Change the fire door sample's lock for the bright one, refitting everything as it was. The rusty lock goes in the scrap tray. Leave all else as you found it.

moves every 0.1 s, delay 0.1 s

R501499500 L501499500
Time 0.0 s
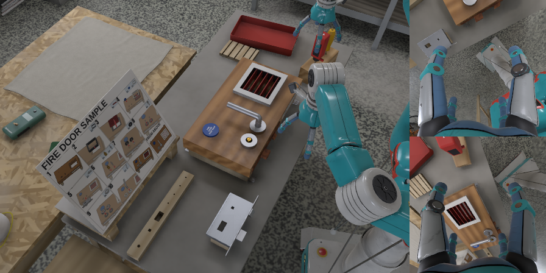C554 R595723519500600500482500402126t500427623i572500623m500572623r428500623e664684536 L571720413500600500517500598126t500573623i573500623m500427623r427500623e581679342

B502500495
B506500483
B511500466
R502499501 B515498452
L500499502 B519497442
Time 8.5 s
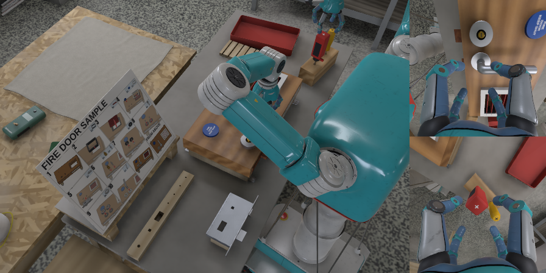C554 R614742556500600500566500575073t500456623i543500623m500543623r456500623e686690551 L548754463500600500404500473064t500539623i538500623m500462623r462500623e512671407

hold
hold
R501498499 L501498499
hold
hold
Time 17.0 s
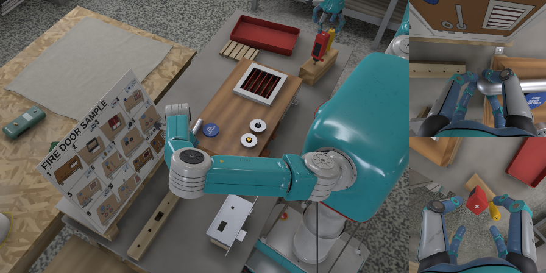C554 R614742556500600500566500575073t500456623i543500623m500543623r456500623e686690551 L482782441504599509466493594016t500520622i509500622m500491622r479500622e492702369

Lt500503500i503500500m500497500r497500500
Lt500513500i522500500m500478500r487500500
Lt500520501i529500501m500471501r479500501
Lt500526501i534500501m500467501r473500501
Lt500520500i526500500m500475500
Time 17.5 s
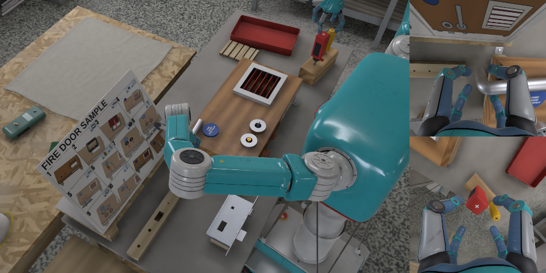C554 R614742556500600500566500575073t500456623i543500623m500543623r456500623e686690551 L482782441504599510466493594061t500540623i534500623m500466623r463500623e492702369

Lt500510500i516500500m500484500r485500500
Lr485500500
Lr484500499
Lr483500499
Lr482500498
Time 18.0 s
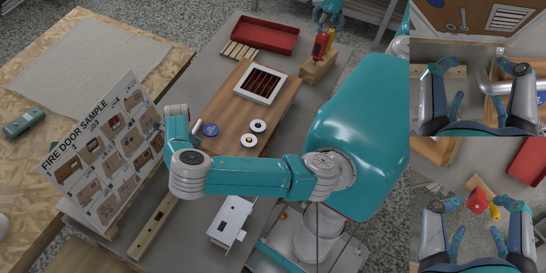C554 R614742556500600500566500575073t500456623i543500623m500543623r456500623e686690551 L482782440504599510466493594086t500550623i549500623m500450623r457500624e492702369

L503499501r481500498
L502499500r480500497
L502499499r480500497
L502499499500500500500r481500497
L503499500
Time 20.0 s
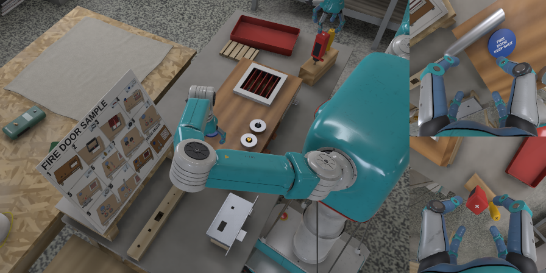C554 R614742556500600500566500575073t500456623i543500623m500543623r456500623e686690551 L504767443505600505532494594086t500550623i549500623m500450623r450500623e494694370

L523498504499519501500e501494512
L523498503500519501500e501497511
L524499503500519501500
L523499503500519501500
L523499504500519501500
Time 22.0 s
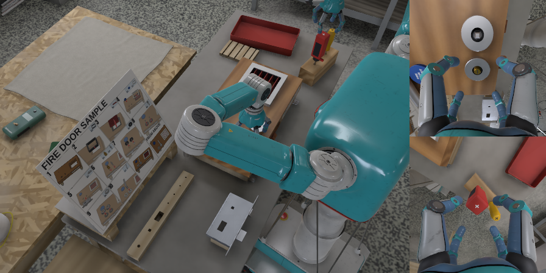C554 R614742556500600500566500575073t500456623i543500623m500543623r456500623e686689551 L537767448500600500596500528086t500550623i549500623m500450623r450500623e496691392

L501509500
L500516499m500504500r505500500
L500519498t500497500i495500500m500505500r505500500
L500517499t500496500i495500500m500505500r505500500
L500512500t500496500i495500500m500505500r505500500
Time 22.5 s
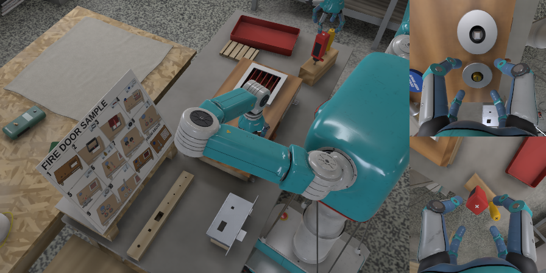C554 R614742556500600500566500575073t500456623i543500623m500543623r456500623e686689551 L537776448500600500596500528074t500544623i542500623m500457623r457500623e495696394

L501505500t500495500i495500500m500505500r505500500
L501501499t500495500i495500500m500505500r505500500
Lt500495500i495500500m500505500r505500500
Lt500495500i495500500m500505500r505500500
Lt500494500i495500500m500506500r505500500
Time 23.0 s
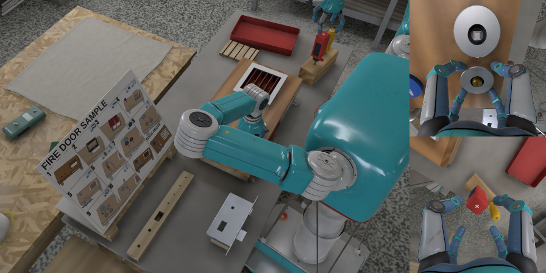C554 R614742556500600500566500575073t500456623i543500623m500543623r456500623e686689551 L537777448500600500596500528060t500537624i536500623m500463624r464500623e495697395

Lt500494500i498500500m500506500r505500500
Lt500494500i500500499m500506500r505500500
Lt500499500m500501500r505500500
Lt500491497i487500497m500512496r510500497
Lt500478491i468500488m500531486r529500488
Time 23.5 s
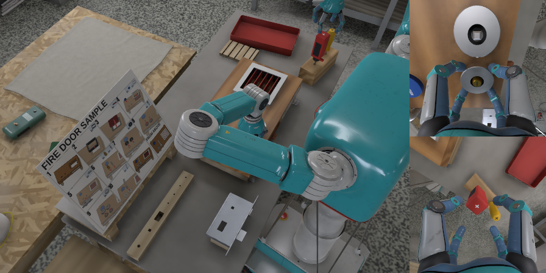C554 R614742556500600500566500575073t500456623i543500623m500543623r456500623e686689551 L537777448500600500596500528054t500534624i536500623m500466624r468500623e495697395

Lt500466482i454500474m500545472r542500473
Lt500464479i453500469m500547468r545500469
Lt500465480i453500470m500546469r544500470
Lr543500471
Lt500466481
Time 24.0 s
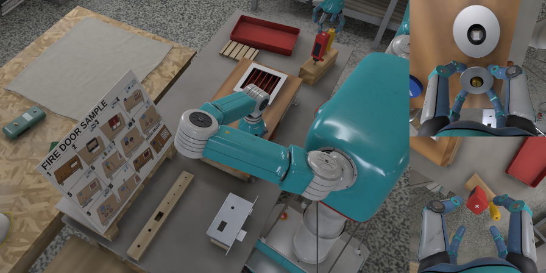C554 R614742556500600500566500575073t500456623i543500623m500543623r456500623e686689551 L537777448500600500596500528050t500531622i534500622m500468623r470500622e495698395

hold
L500497500
L499494500
L500492500
L500492500
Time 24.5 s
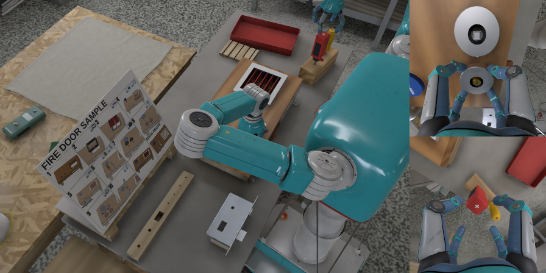C554 R614742556500600500566500575073t500456623i543500623m500543623r456500623e686689551 L537776448500600500596500528050t500531622i534500622m500468623r470500622e495697395

L500492500
hold
hold
hold
L500492500
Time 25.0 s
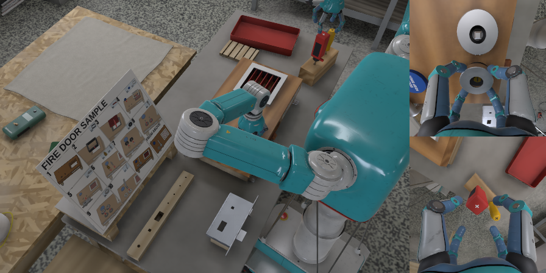C554 R614742556500600500566500575073t500456623i543500623m500543623r456500623e686689551 L537774448500600500596500528050t500531622i534500622m500467623r470500622e495696394

L498486499m501546469
L486484497m501546469
L473487494m502546469
L462494492i453499470m502546469
L458502491i453499470m502546469
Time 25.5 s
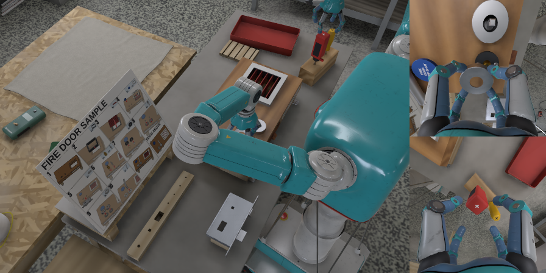C554 R614742556500600500566500575073t500456623i543500623m500543623r456500623e686689551 L526768446500600500596500528050t500531622i534500622m500467623r470500622e494693385

L467513493i453499470m502546469e497507484
L480520495i453499470m502546469r543499472
L492518498i453499470m502546469r543499472
L498512499i453499470m502546469r543499472
L501506499i453499470m502546469r543499472
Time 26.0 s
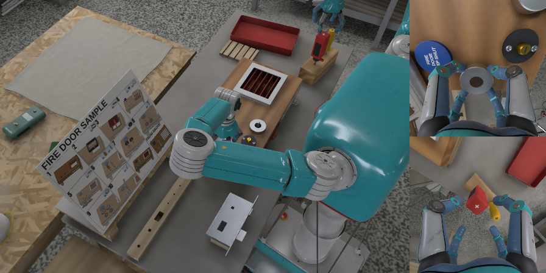C554 R614742556500600500566500575073t500456623i543500623m500543623r456500623e686690551 L516777444500600500596500528050t500531622i534500622m500467623r470500622e493698380

Li453499470m502546469r543499472
L501499500t500467482i453499470m502546469r543499472
Li453499470m502546469r543499472
R500500500t500503500i498500500m500498500r503500500 Lt500474488i461499480m502538480r535499481
R500506500t500507499i491500499m500491499r509500499 Lt500491497i485499496m501515496r513500496
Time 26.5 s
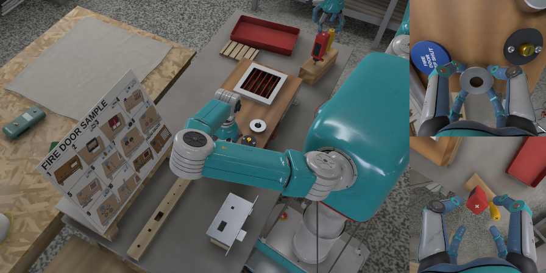C554 R614742556500600500566500575071t500458623i543500623m500543623r457500623e686690551 L516777444500600500596500528051t500531622i534500623m500467623r470500622e493698380

R500513499t500502500i498500500m500498500r503500500 Lt500501500i501500500m500499500r499500500
R500523498t500508499i488500498m500488498r511500498 Lt500502500i502500500m500498500r498500500
R500531498t500498500i502500500m500502500r498500500 L500498499t500503500i503500500m500497500r498500500
R500535498e495504503 L500493500t500503500i503500500m500497500r497500500
R500535498i506500501m500506501e494503503 L501486501t500512500i512500500m500489500r486500500
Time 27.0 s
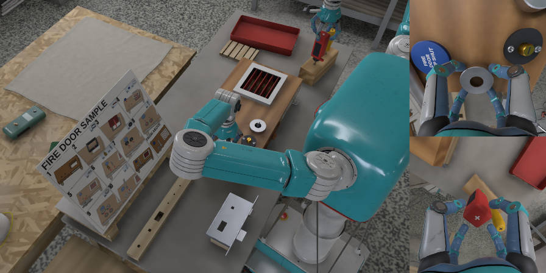C554 R613758556500600500566500575065t500460623i538500623m500538623r461500623e685692552 L516776444500600500596500528059t500536623i538500623m500463623r466500623e493698380

R500531498 L506477504t500515500i513500500m500486500r484500500
R500527498 L514473508t500512500i510500500
R501521499 L525480516r493500500
R501514500 L535491522
R500506500 L540497525m500499500e509495542
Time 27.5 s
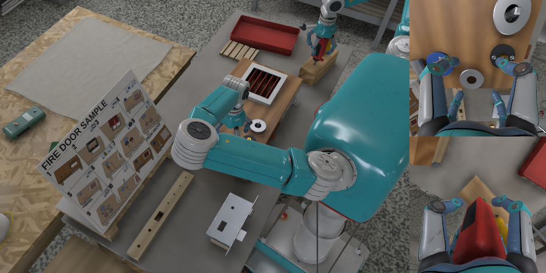C554 R613770555500600500566500575068t500459623i540500623m500541623r460500623e682694554 L528767452500600500596500528086t500549623i550500623m500450623r451500623e495693389

R500501500 L540498526
L536498524
L532499521
L524499515
L516499509
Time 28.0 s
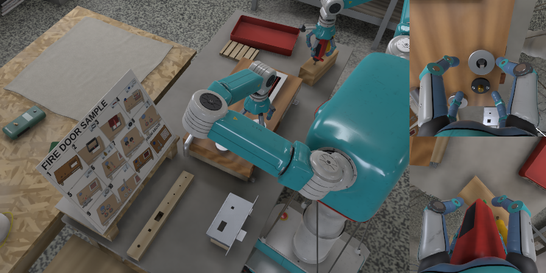C554 R613770556500600500566500575068t500459623i540500623m500541623r460500623e682694555 L544767463500600500596500528086t500549623i550500623m500450623r451500623e501692408

L508499504
hold
L500498500
hold
hold
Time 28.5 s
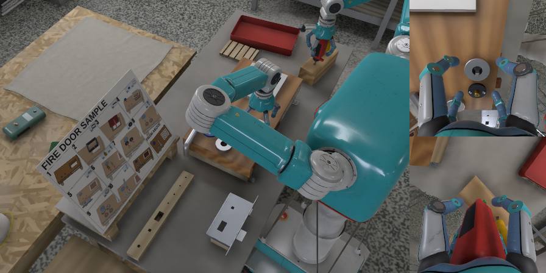C554 R613770555500600500566500575068t500459623i540500623m500541623r460500623e682694555 L546767464500600500596500528086t500549623i550500623m500450623r451500623e502692410

hold
R502499500t500505500i495500500m500495500r505500500 L500504499t500495500i494500500m500505500r505500500
R502499501 L500510499
R502499502i495500500m500495500 L500516499t500495500m500505500r505500500
R502499502t500505500i495500500m500495500r505500500 L500519500t500495500i495500500m500505500r505500500
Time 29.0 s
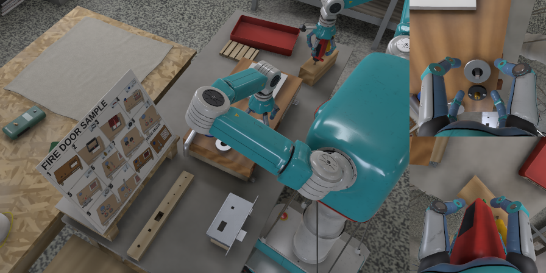C554 R614770556500600500566500575059t500464623i536500623m500536623r464500623e682694554 L546772464500600500596500528077t500545623i544500623m500455623r455500623e502695411

R502499501t500505500i495500500m500495500r505500500 L500516500t500495500i495500500m500505500r505500500
Ri495500500m500495500r505500500 L500511499t500495500i495500500m500505500r505500500
Rt500504500i495500500m500495500r505500500 L500506499t500496500i495500500m500505500r505500500
Rt500504500i495500500m500495500r505500500 Lt500495500i495500500m500505500r505500500
Rt500504500i495500500m500495500r505500500 Lt500496500i495500500m500505500r505500500
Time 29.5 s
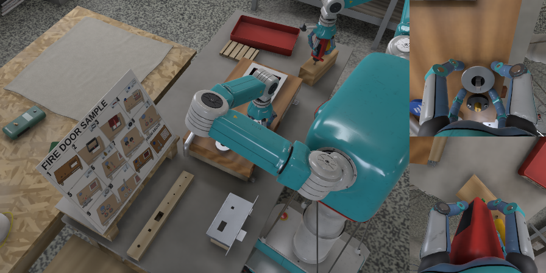C554 R614770556500600500566500575045t500471623i529500623m500529623r471500623e682694554 L545777464500600500596500528063t500537623i538500623m500461623r462500623e502699412

Rt500504500i495500500m500495500r505500500 Lt500496500i495500500m500505500r505500500
Rt500504500i495500500m500495500r505500500 Lt500496500i495500500m500505500r505500500
Rt500504500i497500500m500495500r505500500 Lt500501500i495500500m500505500r505500500
Rt500506498i490500497m500490497r509500497 Lt500501500i501500500m500505500r502500500
Rt500519491i471500485m500472485r528500485 Li501500500m500502500r499500500
Rt500530481i458500469m500459469r541500470 Lt500485497i480500494m500519494r519500494
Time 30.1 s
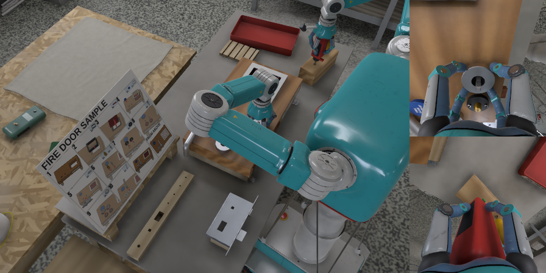C554 R614770556500600500566500575036t500475623i525500623m500524623r475500623e682694554 L545777464500600500596500528056t500537623i535500623m500467624r466500623e502699412

Rt500532479i456500465m500457465r543500466 Lt500472489i462500482m500536481r537500482
Rm500458466 Lt500464481i453500469m500546468r547500469
hold
L501498500m500544470r544500470
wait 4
R501497500
R501496500
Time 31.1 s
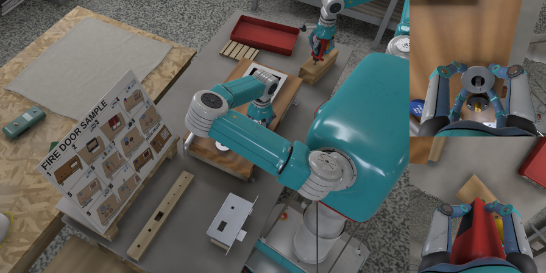C554 R614770556500600500566500575035t500476622i524500623m500524622r476500622e682694554 L545777464500600500596500528051t500534622i533500623m500470622r469500622e501699412

hold
hold
hold
L501495500
L501492500
L501491500
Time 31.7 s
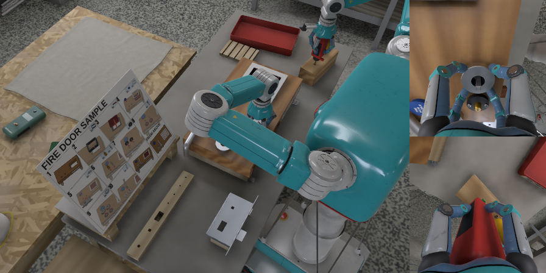C554 R614770557500600500566500575035t500476622i524500623m500524622r476500622e683694554 L545775464500600500596500528051t500534622i533500623m500470622r469500622e502698411

L501492500
R500498499
hold
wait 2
L501498499
L501497499
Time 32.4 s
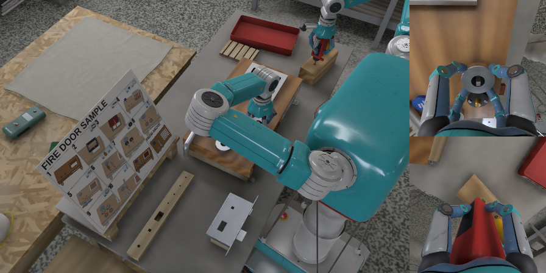C554 R614770556500600500566500575035t500476622i524500623m500524622r476500622e682694554 L546774464500600500596500528051t500534622i533500623m500470622r469500622e502697411

L500491499e502491499
L499485500e502489498
L494478503
L486475508m501543471r543500471
L473483516
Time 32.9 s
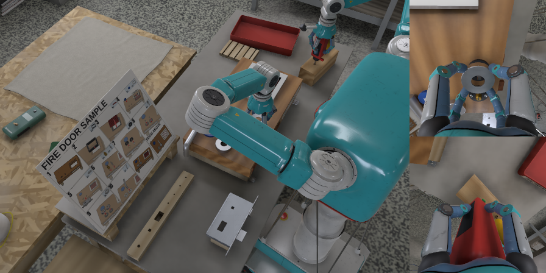C554 R614770556500600500566500575035t500476622i524500623m500524622r476500622e682694554 L544767465500600500596500528051t500534622i533500623m500470622r469500622e502692409

L463494523
L458499526
L458501526
L461505524
L467511520m501543471
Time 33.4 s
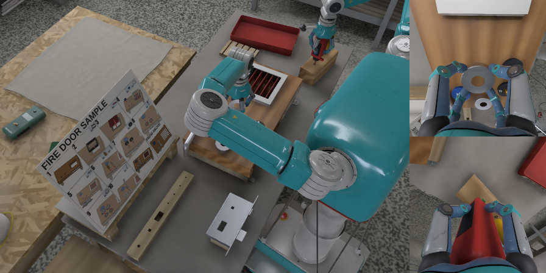C554 R614770556500600500566500575035t500476622i524500623m500524622r476500622e682694554 L521766479501600500596499528051t500534622i533500623m500470622r469500622e501697411

L479520512m501543471
L491526505500500501500m501543471
L498521501m501543471
L501513499m501543471
L501505499m502543471
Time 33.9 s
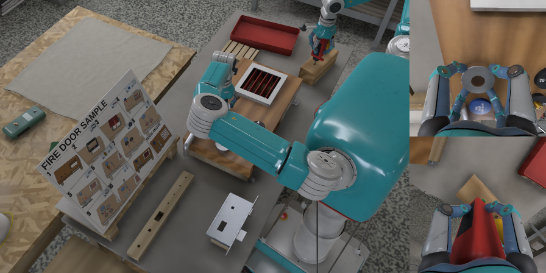C554 R614770556500600500566500575035t500476622i524500623m500524622r476500622e682694554 L515776483500600499596500528051t500534622i533500623m500470622r469500622e502705414

L501501499m502543471
Lm502543471
Lm502543471
R501497500 Lt500473488i462500480m502535481r535500481
R501490499 Lt500490497i485500496m501514496r514500496
R501482499 Lt500501500i501500500m500499500r499500500
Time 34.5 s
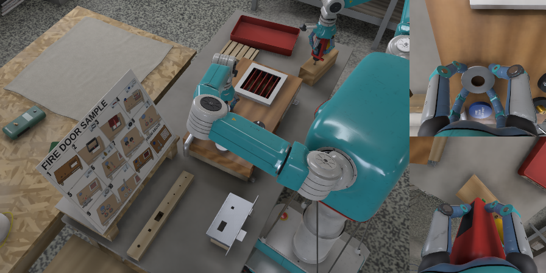C554 R614768556500600500566500575035t500476622i524500623m500524622r476500622e683694554 L515777483500600500596500528052t500535622i534500623m500469623r468500623e502705414

R500476500 Lt500502500i502500500m500498500r498500500
R500471500 L501498499t500503500i503500500m500497500r498500500
R500469500 L501492499t500503500i503500500m500497500r497500500
R500468499 L500483499t500512500i512500500m500485500r486500500
R498465496500502500500 L500471495t500519500i519500500m500478500r478500500e500481494
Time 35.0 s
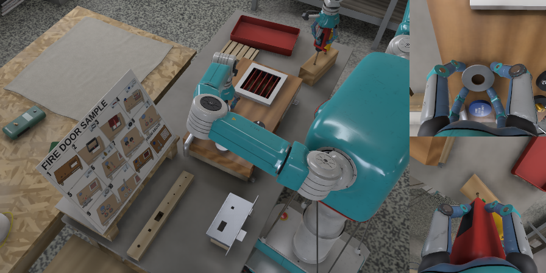C554 R614755557500600500566500575035t500476622i524500623m500524622r476500622e685691552 L515774483500600500596500528064t500540623i539500623m500464623r463500623e502703414

R493463491500504500500 L500464489t500525500i525500500m500473500r473500500
R482466480500508500500 L498465476t500525501i527500500m500472500r472500500
R472471470500513500500 L496471465i520500500m500480500r480500500
R468474465500515499500 L495480455m500488499
R467476464500516500500e461485505 L495487450t500503499
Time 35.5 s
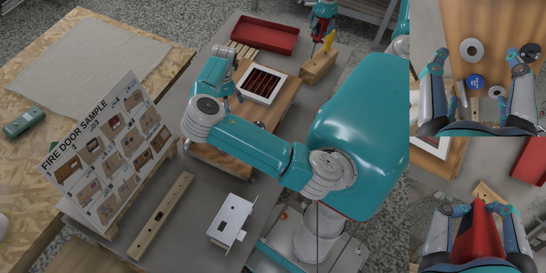C554 R603738545500600500578500562035t500476622i524500623m500524622r476500622e674687555 L513758468500600500596500528126t500572624i572500623m500428623r428500623e498692399

R467481463500517500500e458484502 L495490447r499500500
R466487462500517500500e455485500 L496491447500501500500
R465493461500517500500e453487497 L496491449501503500500
R464496461500517500500e452488494 L497491454503505499500
R465498461499518500500e451490491 L500494468506509499500
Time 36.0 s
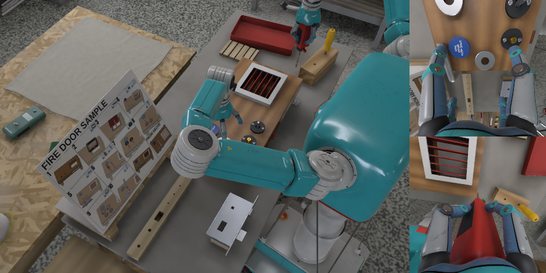C554 R581733523500600500595499531035t500476622i524500623m500524622r476500622e649679554 L510754439500600504598499522126t500573623i573500624m500427623r427500623e495689369

R465498461499518500500e452490487 L503495484509513499500
R465498462500517500500e453490483 L505496495510515499500
R464498462500517500500e454491479 L505498499510515499500
R464498461500518500500 L505498501511515499500
R465498461500518500500 L506498503511515498500
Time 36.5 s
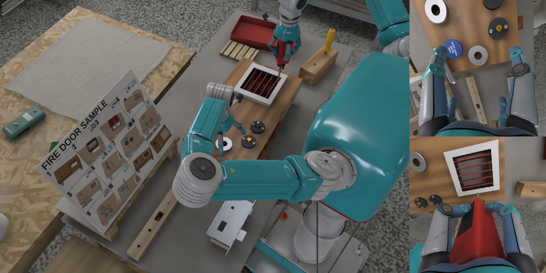C554 R561733503501600500600499498035t500476622i524500623m500524622r476500622e622674544 L513753438506597523600495493126t500573623i573500624m500427623r427500623e497691356

R465498461500517501500 L506498504511514498500
R465498461500517501500 L505499505510514499500
R465498461500517500500 L505499506510515499500
R466498462500517500500 L506499507511515499500
R468498464500516500500 L505499507511514499500
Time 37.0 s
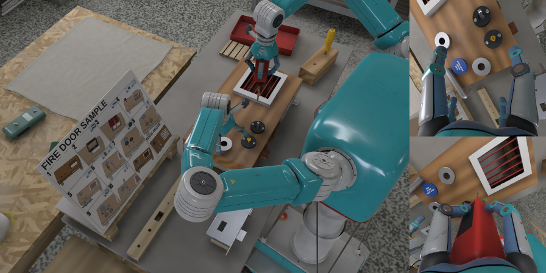C554 R541733482501600500594500467035t500476622i524500623m500524622r476500622e601673526 L516753442517591538594497465126t500573623i573500624m500427623r427500623e497695350

R471498467500515500500 L505499506509512499500
R478498476500511501500 L504499505507509499500
R486497484500507501500 L503498503505506500500e501499499
R494497492 L502498501502503500500
L502498500
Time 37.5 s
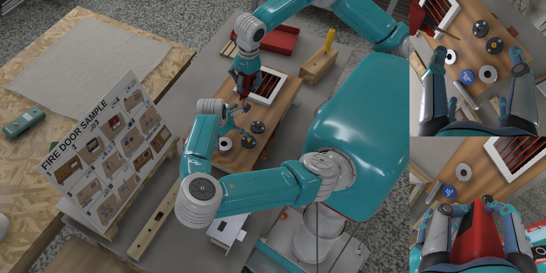C554 R532733472500600500588500453035t500476622i524500623m500524622r476500622e591675512 L517753444523587544588500453126t500573623i573500624m500427623r427500623e497696349

L501499500500500500500
hold
hold
hold
hold
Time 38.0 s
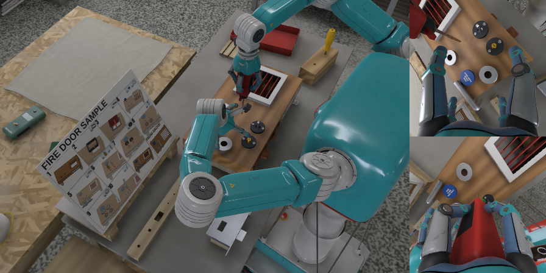C554 R532733473500600500588500453035t500476622i524500623m500524622r476500622e592675512 L517753444523587544588500453126t500573623i573500624m500427623r427500623e497696349

L504500504
L507501509
L507500511
L506499510
L506499509
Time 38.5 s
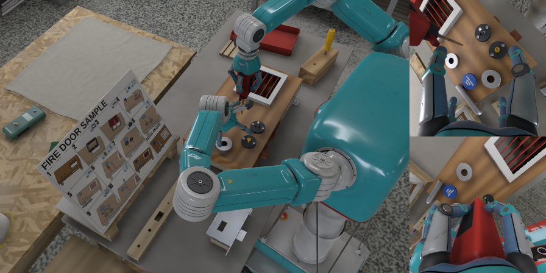C554 R532733473500600500588500453035t500476622i524500623m500524622r476500622e592675512 L519753449523587544588500453126t500573623i573500624m500427623r427500623e496697354

L505498507
L503498504i501500499
L501499500i502500498
L497499493i501500499
L493499485
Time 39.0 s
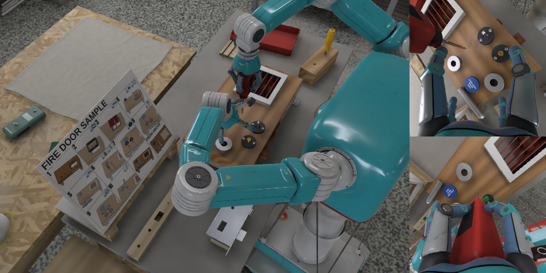C554 R532733473500600500588500453035t500476622i524500622m500524622r476500622e592675512 L519753449523587544589500453126t500573623i572500623m500427623r427500623e495697355

L487499473499499500500
L483499463497496500500
L487500461494491501500
L493501465491487501500
L497501471489486501500
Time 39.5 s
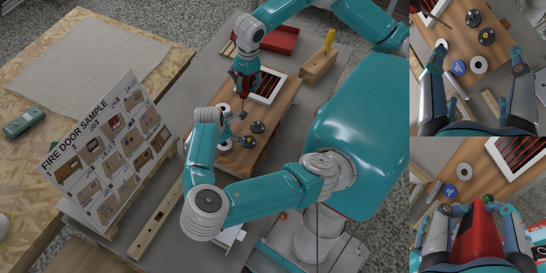C554 R532733473500600500588500453035t500476622i524500622m500524622r476500622e592675512 L512754430516591538595497468126t500573623i573500623m500427623r427500623e502696339

L500502474488485501500
L501502476489485501500
R502498499 L501502477489485501500
R506498497 L501502477489485501500
R511499495 L501502476489485501500
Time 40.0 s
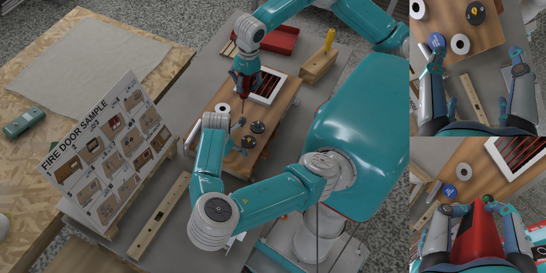C554 R533733472500600500588500453035t500476622i524500622m500524622r476500622e592674513 L512756417506598521600495497126t500573623i573500623m500427623r427500623e505693335

R517499492e507491503 L501502476489485502500
R521500490e509489504 L500502477489485502500
R519499491500500501500 L500501478489486501500
R514499493 L501501480490488501500
R507499496 L501501485493491501500
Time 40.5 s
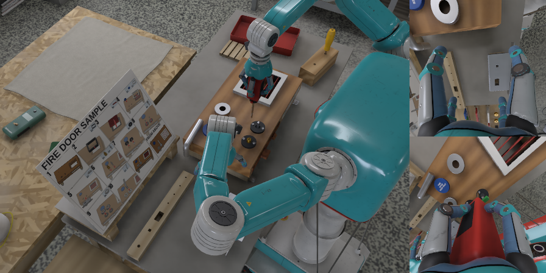C554 R542734468499600500588501453035t500476622i524500622m500524622r476500622e596670515 L512758405500600503597499523126t500573623i573500623m500427623r427500623e507692332

L500501490496494500500
L500500495498497500500
L501499498499499500500
hold
hold
hold
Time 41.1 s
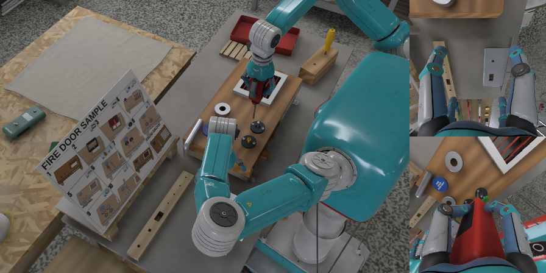C554 R542734468499600500588501453035t500476622i524500622m500524622r476500622e596670515 L512758403500600500596500527126t500573623i573500623m500427623r427500623e507692332

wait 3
R501498499
hold
hold
R501503499
R502509499
R502512499
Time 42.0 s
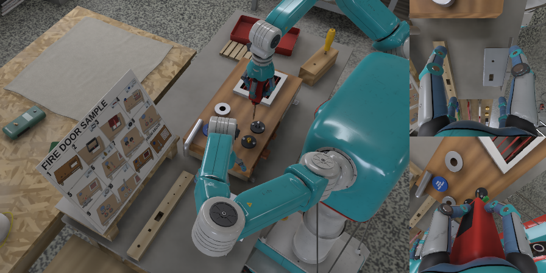C554 R542736468499600500588501453035t500476622i524500622m500524622r476500622e595671515 L512758403500600500596500527126t500573623i573500623m500427623r427500623e507692332

R502511500
R501510499t500530481i458501466r542501466
R501508499
R501506499
R501509500i458501467m500458467r542501466
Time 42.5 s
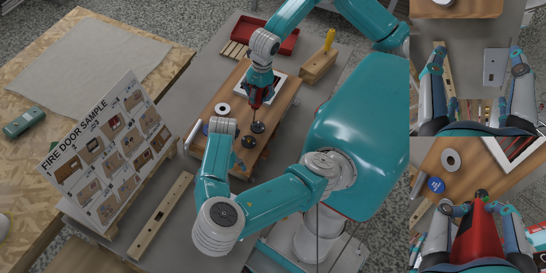C554 R542741467498600500588502453035t500476622i524500622m500524622r476500622e594673515 L512758403500600500596500527126t500573623i573500623m500427623r427500623e507692332

hold
Rt500530480r542500467
hold
hold
hold
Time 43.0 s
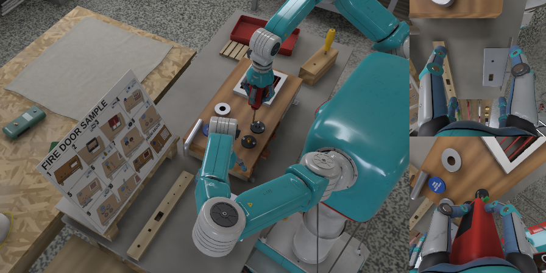C554 R542741467498600500588502453035t500476621i524500622m500524622r476500622e594673515 L512758403500600500596500527126t500573623i573500623m500427623r427500623e507692332

hold
R501509501
hold
R501509500
hold
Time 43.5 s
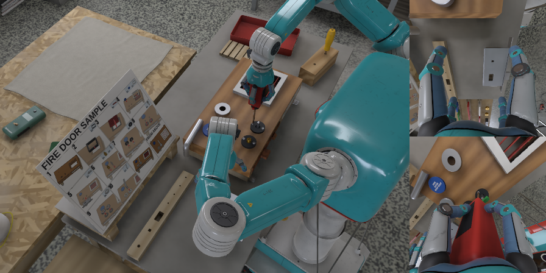C554 R542741467498600500588502453035t500476621i524500622m500524622r476500622e594673515 L512758403500600500596500527126t500573623i573500623m500427623r427500623e507692332

R501509501
hold
hold
hold
R501510501
